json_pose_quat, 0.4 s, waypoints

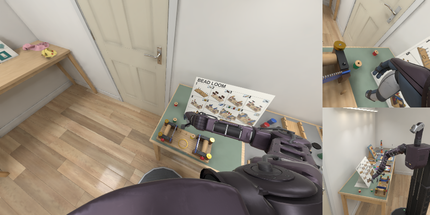R 412 -217 88, -1 0 -100, 100 -6 -1, 39, tips 13 13 105, 20 65 105, 5 65 106, -8 34 55, -18 33 47. Base. Head -8 55. Camera 122 -13 699, 57 -8 -82, -14 -99 0
{"arm": {"position": [0.412, -0.217, 0.088], "rotation": [0.003, -0.727, -0.686, 0.003], "gripper": 0.039, "thumb": [0.013, 0.013, 0.105], "index": [0.020, 0.065, 0.105], "middle": [0.005, 0.065, 0.106], "ring": [-0.008, 0.034, 0.055], "little": [-0.018, 0.033, 0.047]}, "base": [0.000, 0.000, 0.000], "head": [-0.141, 0.959]}

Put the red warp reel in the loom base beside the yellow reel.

{"arm": {"position": [0.563, -0.182, 0.087], "rotation": [-0.001, -0.727, -0.686, 0.000], "index": [0.020, 0.065, 0.106], "ring": [-0.008, 0.034, 0.056], "little": [-0.017, 0.033, 0.049]}, "head": [-0.143, 0.958]}
